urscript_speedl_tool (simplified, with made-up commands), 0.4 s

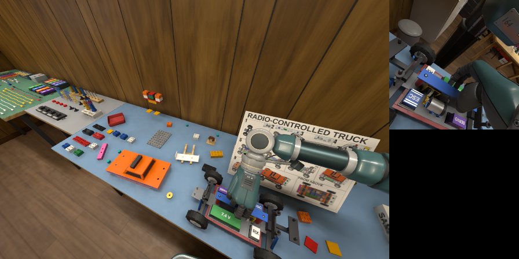R 148 462 142, -2 100 -3, -42 -4 -90, 20, tips 16 28 125, 24 63 125, 6 63 125, -10 43 56, -22 42 51. Base. Camera 1394, 0 67 74, 100 0 0

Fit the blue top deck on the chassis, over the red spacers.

speedl(in_tool([0.000, -0.003, 0.025, -0.02, 0.01, -0.01]), a=5)
rq_move(242)
set_thumb([0.000, 0.000, 0.000])
set_index([0.000, 0.000, 0.000])
set_middle([0.000, 0.000, 0.000])
set_ring([0.000, 0.000, 0.000])
set_little([0.000, 0.000, 0.000])
set_base([0.000, 0.000, 0.000])
